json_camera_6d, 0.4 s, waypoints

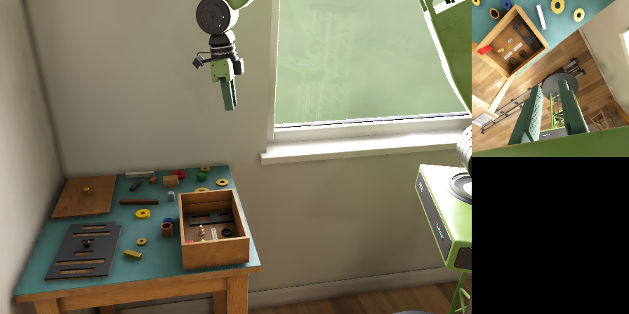R -12 -131 1040, 13 90 42, 22 -44 87, 26. Base. Camera 681, 0 -89 -45
{"arm": {"position": [-0.012, -0.131, 1.040], "rotation": [-0.966, 0.023, 0.257, 0.221, -0.440, 0.870], "gripper": 0.026}, "base": [0.000, 0.000, 0.000]}

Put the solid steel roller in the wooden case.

{"arm": {"position": [-0.154, -0.083, 1.089], "rotation": [-0.970, 0.104, 0.219, 0.152, -0.443, 0.883], "gripper": 0.026}, "base": [0.000, 0.000, 0.000]}
